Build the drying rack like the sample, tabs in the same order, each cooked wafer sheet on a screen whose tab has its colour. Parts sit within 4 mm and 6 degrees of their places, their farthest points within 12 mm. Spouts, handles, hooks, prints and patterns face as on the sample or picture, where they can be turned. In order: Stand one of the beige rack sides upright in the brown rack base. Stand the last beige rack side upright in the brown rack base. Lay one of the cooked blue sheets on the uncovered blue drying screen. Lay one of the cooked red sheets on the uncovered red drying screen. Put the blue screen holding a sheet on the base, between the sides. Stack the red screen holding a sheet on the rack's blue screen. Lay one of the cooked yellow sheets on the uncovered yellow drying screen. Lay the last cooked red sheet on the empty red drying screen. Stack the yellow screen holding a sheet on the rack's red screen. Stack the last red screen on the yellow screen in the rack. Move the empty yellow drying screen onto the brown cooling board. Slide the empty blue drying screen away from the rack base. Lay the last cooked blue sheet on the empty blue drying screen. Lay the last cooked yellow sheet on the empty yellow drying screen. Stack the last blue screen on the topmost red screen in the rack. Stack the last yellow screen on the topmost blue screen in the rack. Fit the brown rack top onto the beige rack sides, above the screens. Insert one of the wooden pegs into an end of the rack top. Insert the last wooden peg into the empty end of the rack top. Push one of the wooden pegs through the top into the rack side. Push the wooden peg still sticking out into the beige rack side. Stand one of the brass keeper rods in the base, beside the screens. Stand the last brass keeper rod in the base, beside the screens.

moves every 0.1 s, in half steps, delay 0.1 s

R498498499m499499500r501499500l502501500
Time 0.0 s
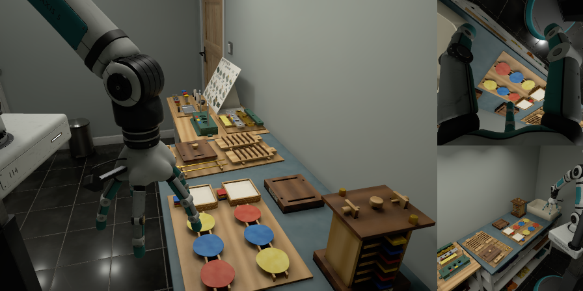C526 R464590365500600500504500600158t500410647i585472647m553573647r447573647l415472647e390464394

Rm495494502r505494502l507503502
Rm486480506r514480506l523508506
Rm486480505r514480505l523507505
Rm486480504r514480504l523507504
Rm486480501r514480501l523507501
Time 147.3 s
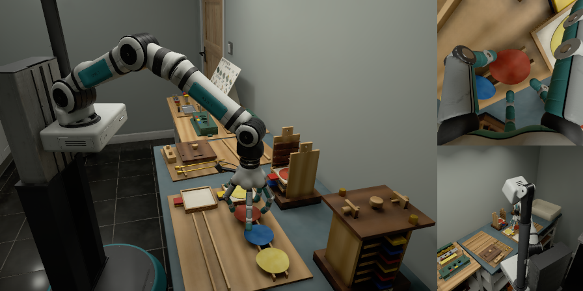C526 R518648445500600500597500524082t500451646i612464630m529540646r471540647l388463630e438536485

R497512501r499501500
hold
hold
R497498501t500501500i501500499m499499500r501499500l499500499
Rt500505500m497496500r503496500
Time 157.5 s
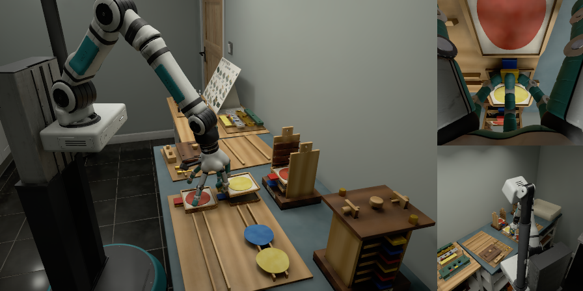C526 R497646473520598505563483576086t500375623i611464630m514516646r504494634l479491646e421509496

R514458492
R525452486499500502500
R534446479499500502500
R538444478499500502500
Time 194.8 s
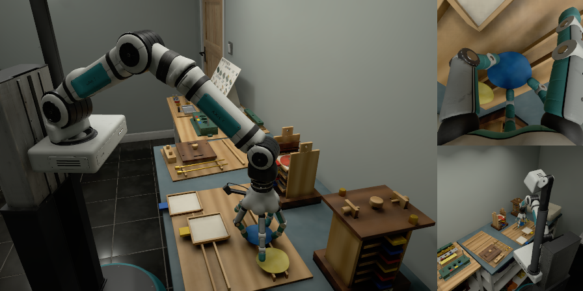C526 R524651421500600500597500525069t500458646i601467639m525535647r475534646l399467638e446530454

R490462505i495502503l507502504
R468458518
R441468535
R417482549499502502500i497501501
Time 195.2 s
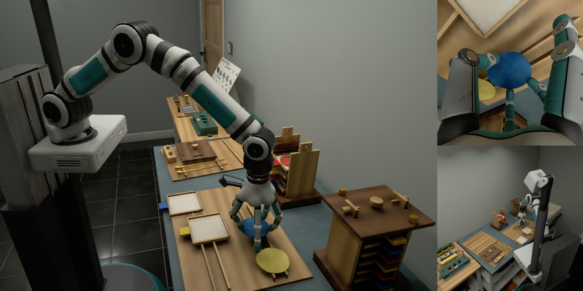C526 R522645423500600500597500524069t500458646i596469642m525535647r475534646l405469642e443525456

R402496561
R393504566
R389506566
R389506571501500503500
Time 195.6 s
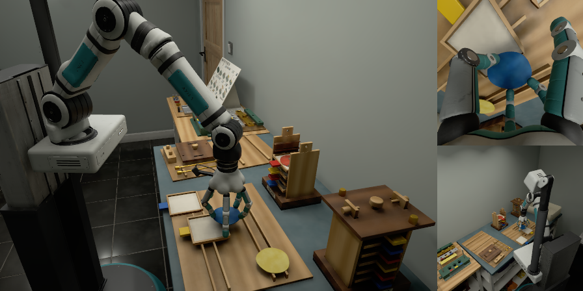C526 R499644437500600499597500524069t500458646i593470643m525535647r475534646l406470643e433511462

R393506577
R400508582
R407512584500500504500
R425518578
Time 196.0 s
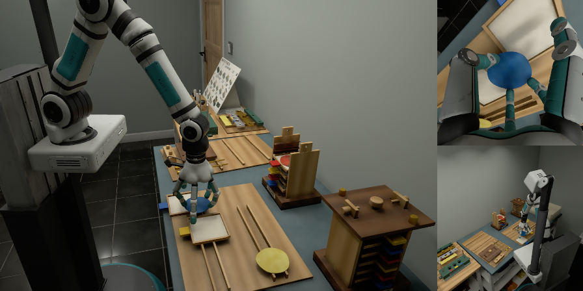C526 R476646453499600499597501524069t500458646i593470643m525535647r475534646l406470643e421501469

R445524565
R469528537
R486530514
R496518500
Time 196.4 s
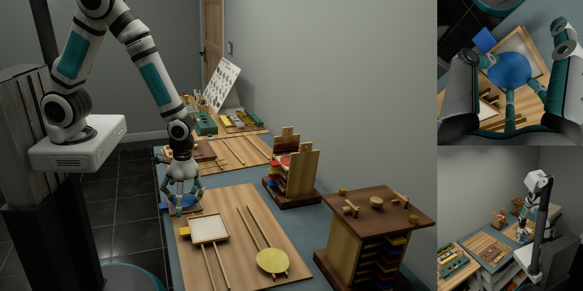C526 R466651465498600499597503524069t500458646i593470643m525535647r475534646l406470643e419499475

R499506497
hold
R498498499
hold
Rt500502499i505498497m499498499r501498499l495498497
Rt500498500i511496494m501501500r499501500l487496491
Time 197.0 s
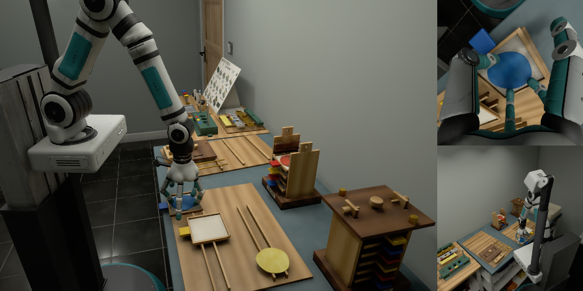C526 R466653465497600500597503523069t500458646i593470643m525535647r475534646l406470643e422500474

Rt500495500i517494489m502503500r498504500l485495490
Rm503504500r497504500l486495489
Ri509497492l491497493
R498494499
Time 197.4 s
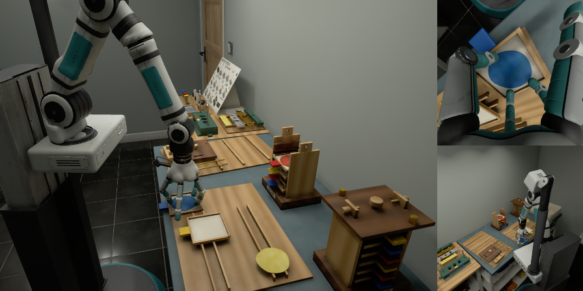C526 R466653465497600500597503524075t500454646i608465633m527537647r473537646l392465633e422500474

R501476496
R508456490
R536454469
R569462443
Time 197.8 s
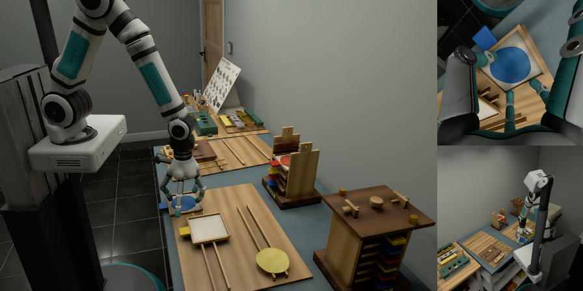C526 R467649464497600500597503523078t500453646i612463629m528538647r472538646l387463629e418498475

R588472422500500500500
R592478411
R592482407499500497500
R589486408
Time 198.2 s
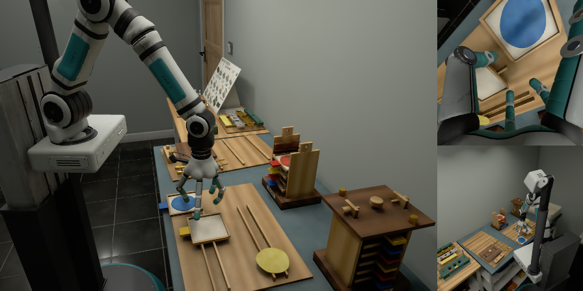C526 R482642452497600500597503524078t500453646i613463629m528538647r472538646l387463629e423502469

R589490408
R592496407499500497500
R589502408
R585508408
